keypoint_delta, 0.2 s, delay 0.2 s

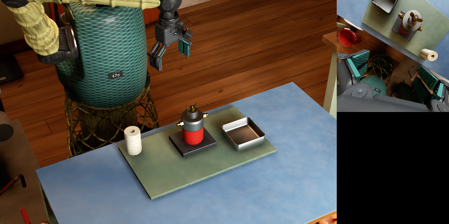R -28 1048 1568, 0 100 0, -77 0 -64, 112. Camera 2171, -2 63 78, 100 3 0

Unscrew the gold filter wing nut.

R515505468471499527533499474
